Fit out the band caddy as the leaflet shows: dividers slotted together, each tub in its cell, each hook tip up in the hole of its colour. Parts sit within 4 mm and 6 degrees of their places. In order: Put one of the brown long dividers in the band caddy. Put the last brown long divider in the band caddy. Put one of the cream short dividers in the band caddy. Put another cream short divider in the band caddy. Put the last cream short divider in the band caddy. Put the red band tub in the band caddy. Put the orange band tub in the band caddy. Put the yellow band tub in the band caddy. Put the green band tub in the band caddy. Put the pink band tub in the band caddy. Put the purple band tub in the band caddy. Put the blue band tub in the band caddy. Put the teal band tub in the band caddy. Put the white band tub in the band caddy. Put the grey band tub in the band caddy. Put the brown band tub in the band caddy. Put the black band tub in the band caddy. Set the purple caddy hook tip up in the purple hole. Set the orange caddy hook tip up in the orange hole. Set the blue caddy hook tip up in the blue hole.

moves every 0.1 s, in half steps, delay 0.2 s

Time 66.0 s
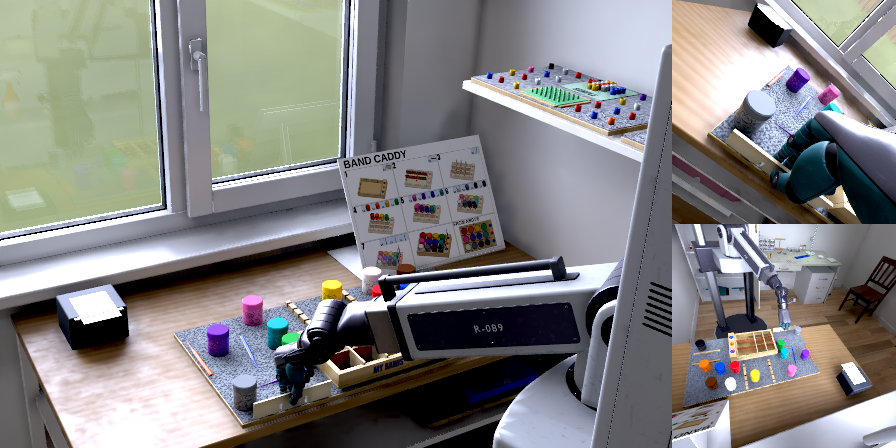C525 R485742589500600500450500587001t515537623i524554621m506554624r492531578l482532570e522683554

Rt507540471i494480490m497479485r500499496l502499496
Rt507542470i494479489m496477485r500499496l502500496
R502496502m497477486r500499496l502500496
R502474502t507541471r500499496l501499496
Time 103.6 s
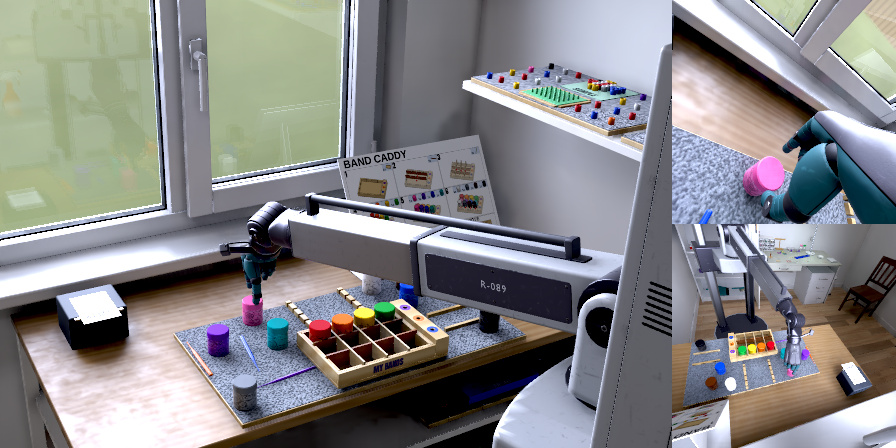C525 R462730665500600500474500597032t515512622i515583623m506536586r492532578l482532570e490675621

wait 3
R502500500
hold
R502500502
hold
hold
R498508502
R495518503i500501500
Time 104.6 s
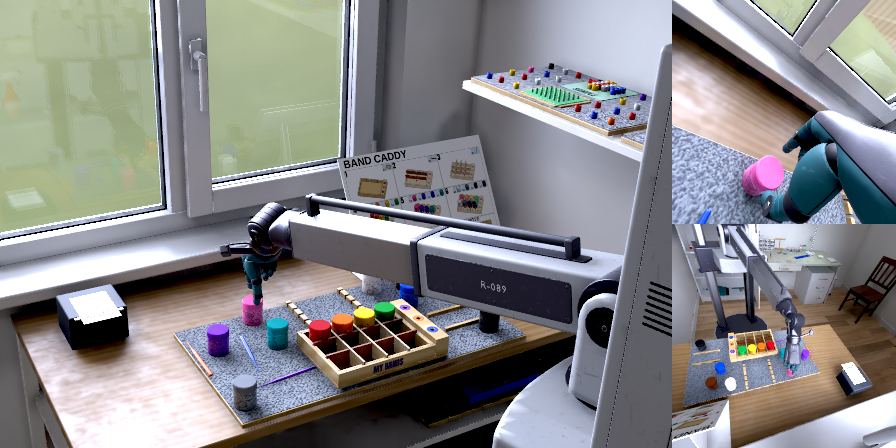C525 R462730665500600500474500597032t515512622i515583623m506536586r492532578l482532570e490675621

R497524504t500504500i500498500
R500526502t500507500i500494500
R500518500t500510500i500491500
R500510500t500509500i500490500
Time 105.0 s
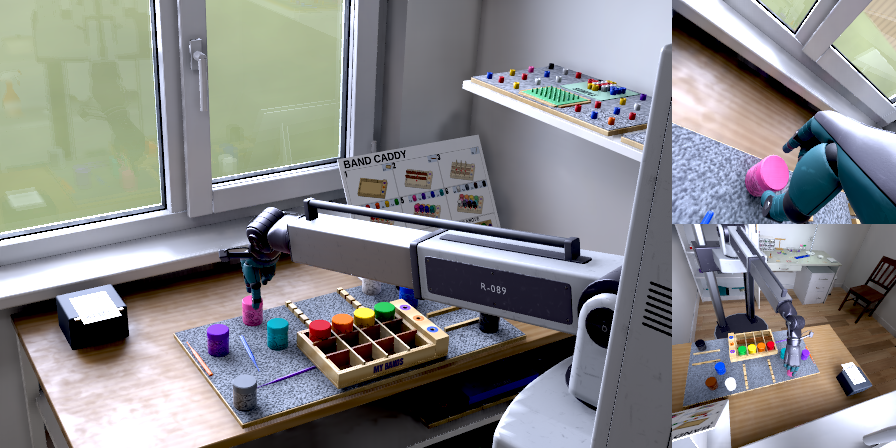C525 R462733665500600500474500597032t515513622i515583623m506537587r492532578l482532570e490678621

Ri500496500
Rt500496500i500497500
Rt501501499i502491499m500499498r500499497l501500498
Rt501508497i502485498m500498496r500499496l501499496
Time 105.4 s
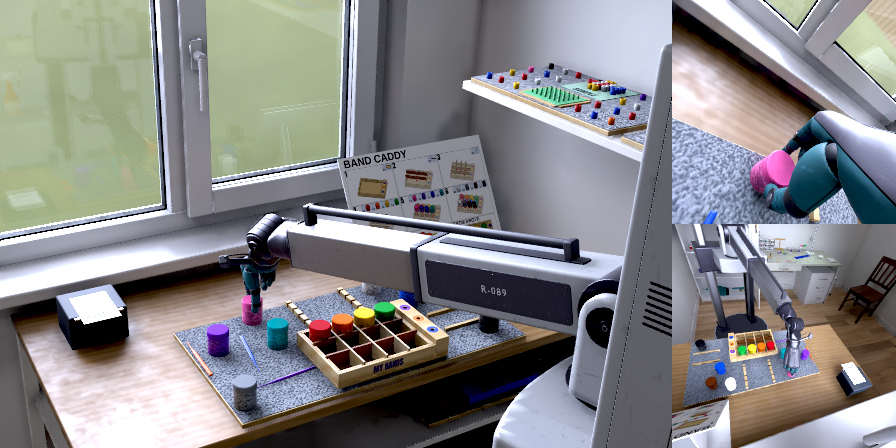C525 R462736665500600500474500597021t515520622i515576623m506537587r492532578l482532570e490680621

Rt501513497i502486498m500498496r500499496l502499496
R502482500498506500500t501517496i501486498m500498496r500499496l502499496
R504458499500512500500m500498496r500499496l502500496
R516434488500524500500m500498496r500499496l501499496
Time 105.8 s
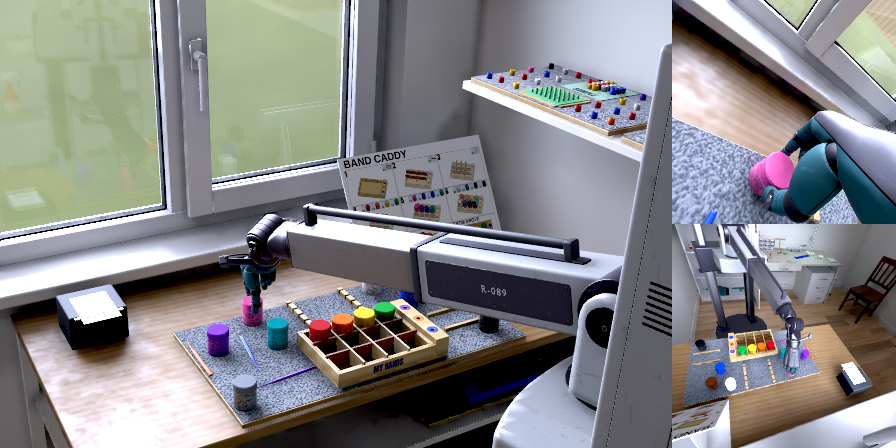C525 R462736665500600500474500597020t515518622i516571623m507535583r492531575l483531567e490681621

R533420473500538500500t502515497m500499496r500499496l501499496
R554432454500546500500i502485498m500499496r500499496l500499496
R571454438500550500500m500499496r500499496
R578476429498550500500m500499496r500499496
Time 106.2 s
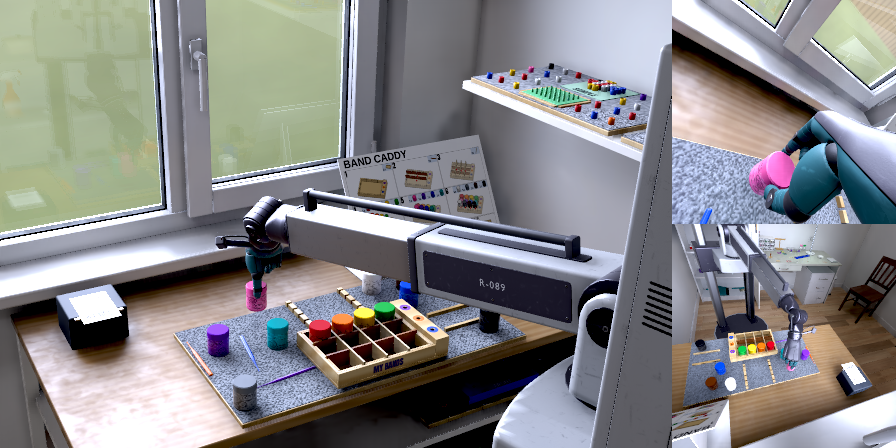C525 R465723662500600500492500600018t515519621i515572623m507533579r492530571l484530562e489670617

R580490428498550498500m500499496r500499496l501501499
R585498426498550498500
R582500428498548498500m500500497r500500497l500501499
R582502428498548498500
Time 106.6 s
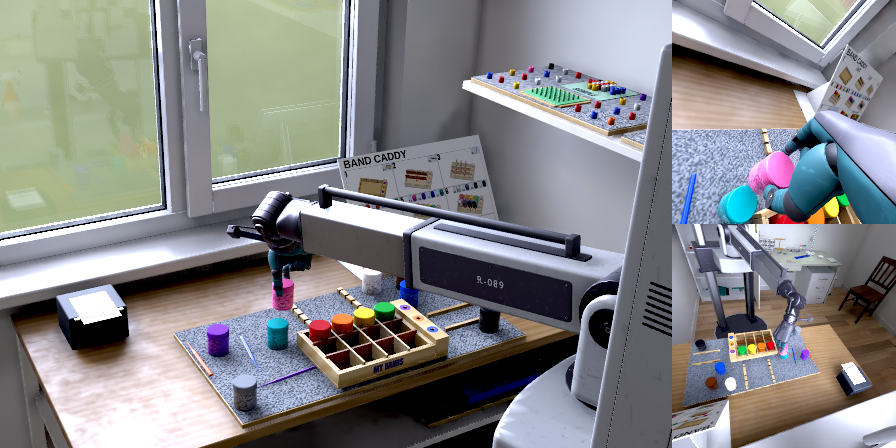C525 R481716647499600500529500596018t515519621i516572623m507532574r492528567l483530559e496663602

R582502430498550498500
R563510445498540498500m500501498r499500497
R540520466498528498500
R521518483498516498500
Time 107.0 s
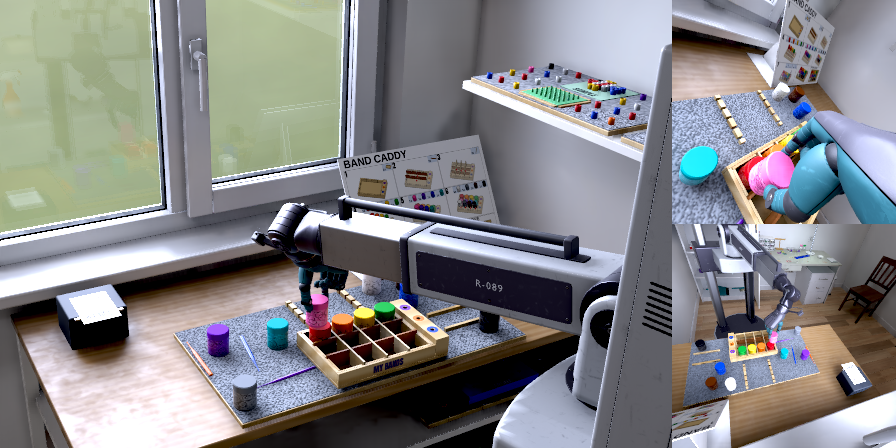C525 R499717631499600501561500579018t515519621i516572623m507532571r492528565l483531557e504663590

hold
hold
hold
hold
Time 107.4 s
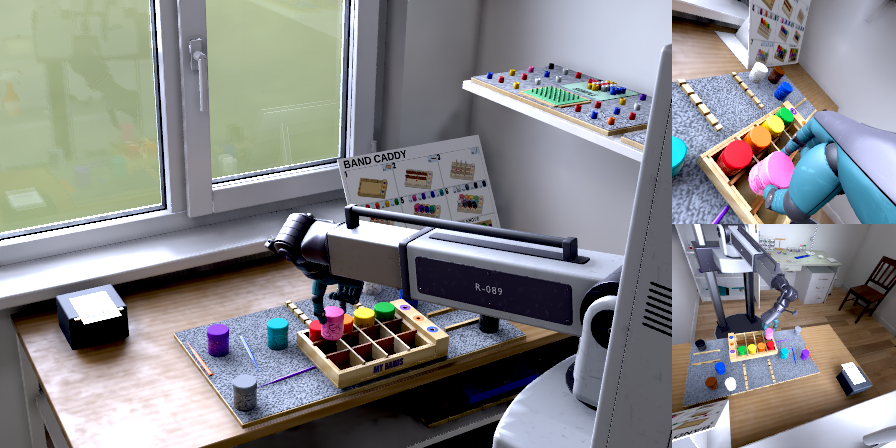C525 R505720626500600500571500570018t515519621i516572623m507533570r492528564l483531557e506666588

R502512500
R504524499
R502534500
R500542500
